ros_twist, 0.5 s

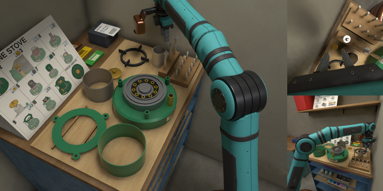R 463 -723 132, -10 -5 -99, -46 89 0, 39. Camera 366 248 827, 13 -64 -75, -98 -20 0

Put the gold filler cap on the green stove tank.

twist: {linear: {x: -0.001, y: -0.008, z: -0.041}, angular: {x: 0.00, y: 0.00, z: 0.00}}
gripper: {position: 0.039}
